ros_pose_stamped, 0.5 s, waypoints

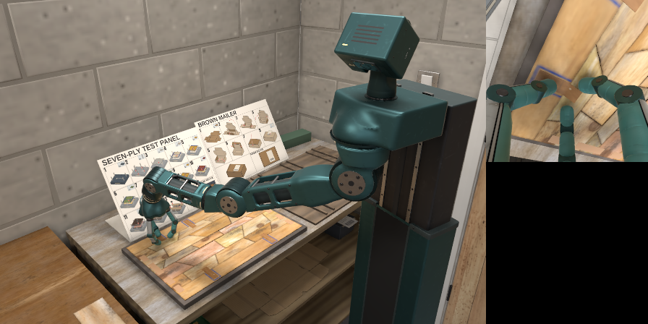R 412 -519 39, -9 8 -99, -24 97 10, 34, tips 0 -23 150, 21 12 152, -24 14 152. Base. Camera 712 632 867, -42 -79 -44, -87 49 -3
pose: {position: {x: 0.4121, y: -0.5192, z: 0.0390}, orientation: {x: 0.123, y: -0.991, z: -0.045, w: 0.041}}
gripper: {position: 0.0336}
thumb: {thumb_x: 0.0000, thumb_y: -0.0230, thumb_z: 0.1505}
index: {index_x: 0.0215, index_y: 0.0124, index_z: 0.1524}
middle: {middle_x: -0.0239, middle_y: 0.0138, middle_z: 0.1523}
base: {forward: 0.0000, left: 0.0000, turn_left: 0.000}

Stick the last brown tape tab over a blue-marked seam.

pose: {position: {x: 0.4098, y: -0.5110, z: 0.0350}, orientation: {x: 0.125, y: -0.991, z: -0.050, w: 0.012}}
gripper: {position: 0.0402}
thumb: {thumb_x: 0.0000, thumb_y: -0.0342, thumb_z: 0.1546}
index: {index_x: 0.0214, index_y: 0.0129, index_z: 0.1527}
middle: {middle_x: -0.0231, middle_y: 0.0131, middle_z: 0.1527}
base: {forward: 0.0001, left: 0.0000, turn_left: 0.000}
